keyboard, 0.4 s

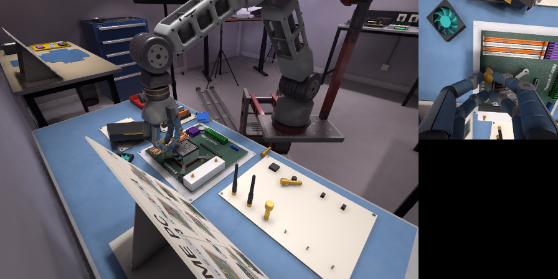R -129 362 478, 0 100 -1, 65 1 76, 12, tips 18 -14 147, 18 15 147, -18 6 143, -18 -6 143. Base. Camera 439, 0 59 81, 100 1 0

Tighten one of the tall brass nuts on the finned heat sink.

> d3 w14 q46 z3 thumb 0 -6 1 index 0 7 1 middle 0 4 1 ring 0 -4 1
